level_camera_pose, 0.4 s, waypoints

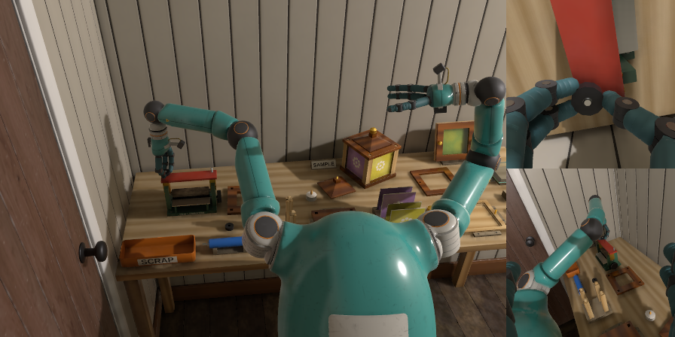R 359 584 1123, -96 19 22, 25 16 95, 126, tips 0 -75 146, 12 74 147, -12 74 147. L -329 938 1311, 0 100 1, -19 1 -98, 19, tips 0 18 144, 12 -18 146, -12 -18 146. Base. Camera 1878, -2 58 81, 100 3 0
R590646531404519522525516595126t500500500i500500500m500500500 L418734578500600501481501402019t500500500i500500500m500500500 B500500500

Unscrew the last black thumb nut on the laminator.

L418734578500600500568501426004t500475488i500519492m500520492
